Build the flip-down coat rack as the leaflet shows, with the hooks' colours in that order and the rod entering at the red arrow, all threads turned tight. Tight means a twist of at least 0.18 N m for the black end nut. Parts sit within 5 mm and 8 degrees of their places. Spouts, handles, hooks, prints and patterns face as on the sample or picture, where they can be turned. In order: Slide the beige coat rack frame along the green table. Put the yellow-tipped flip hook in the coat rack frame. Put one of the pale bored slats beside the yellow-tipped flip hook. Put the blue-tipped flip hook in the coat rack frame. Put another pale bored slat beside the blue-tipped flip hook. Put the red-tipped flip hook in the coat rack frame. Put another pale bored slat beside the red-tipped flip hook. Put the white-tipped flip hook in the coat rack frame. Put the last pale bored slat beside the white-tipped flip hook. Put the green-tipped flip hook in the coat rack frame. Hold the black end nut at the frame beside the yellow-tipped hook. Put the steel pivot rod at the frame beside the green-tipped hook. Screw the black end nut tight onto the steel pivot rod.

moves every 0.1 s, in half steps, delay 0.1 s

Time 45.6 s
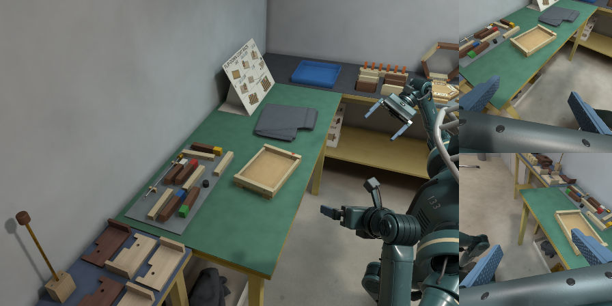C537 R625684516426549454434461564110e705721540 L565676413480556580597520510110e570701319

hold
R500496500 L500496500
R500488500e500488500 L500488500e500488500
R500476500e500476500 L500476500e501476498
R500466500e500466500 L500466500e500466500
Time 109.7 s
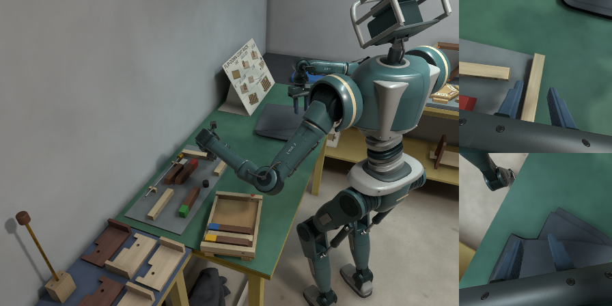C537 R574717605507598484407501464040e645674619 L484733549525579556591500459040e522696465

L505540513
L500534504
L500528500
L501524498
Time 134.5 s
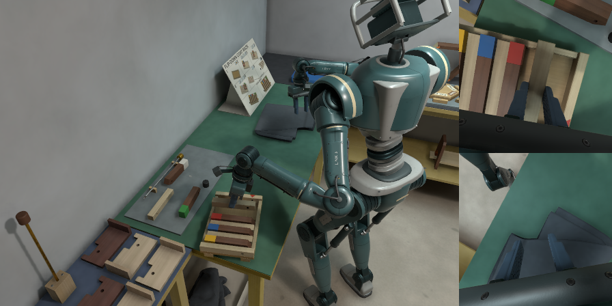C537 R574717605507598484407501463040e645674619 L492730474475597504518500598024e569691434

L510518492499500488500
L510522493
L503520497
L500518500
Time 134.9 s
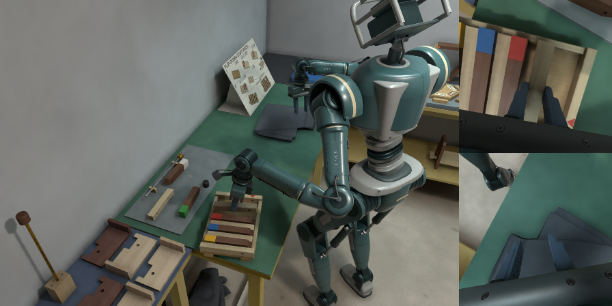C537 R574717605507598484407501464040e645674619 L494733472480598504518500598024e569691434

L499518502
L496512500
L493506501
L495506502501500507500
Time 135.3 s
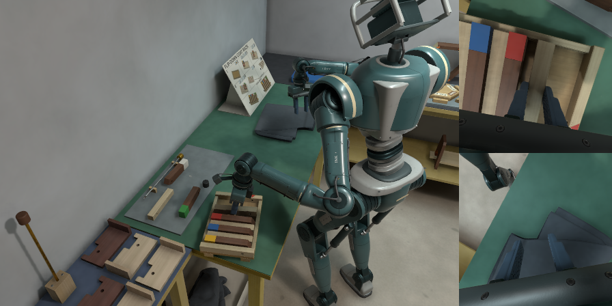C537 R574717605507598484407501463040e645674619 L494737472480598504518500598024e569691434

L500512500501500512500
L503516499502500510500
L502516501
L500510500
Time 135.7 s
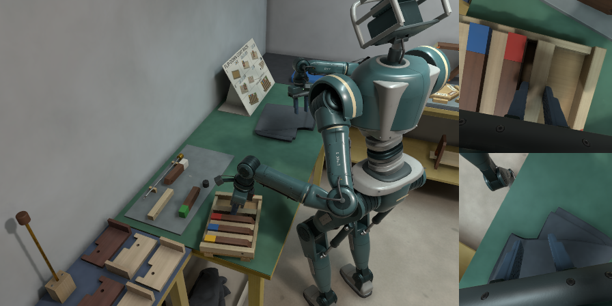C537 R574717605507598484407501464040e645674619 L493739472474597505518500598024e573693435

hold
hold
L500500500500500500510
L500500500500500500506
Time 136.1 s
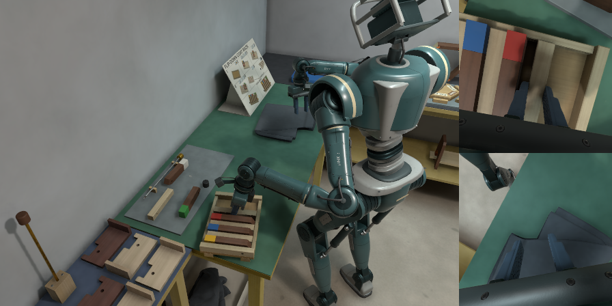C537 R574717605507598484407501464040e645674619 L493740472474597505518500598024e573693435

hold
hold
L500498500
L500488500
L499472502500502500500
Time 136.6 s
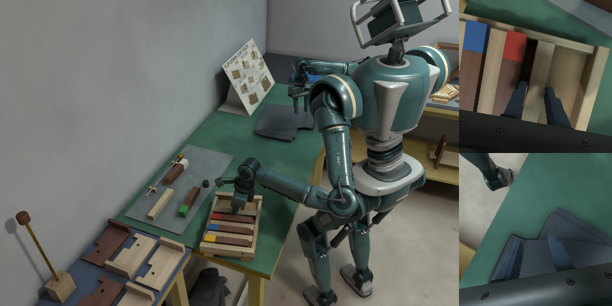C537 R574717605507598484407501464040e645674619 L493740472474597505518500598030e573693435

L493458515498508499500
L484452530499518497500
L468466556497532497500
L457488579498546495500
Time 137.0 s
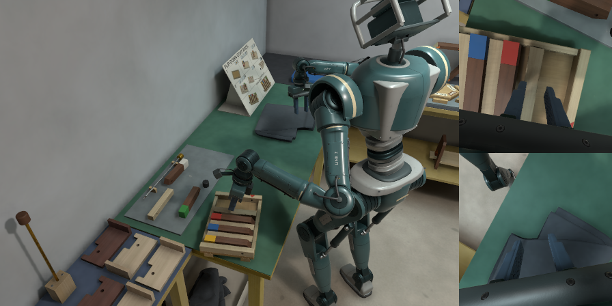C537 R574717605507598484407501464040e645674619 L492732476475597506525500597030e568691434

L450498589496554494500
L449498589496556494500
L447498588496558494500
L447498588496560494500
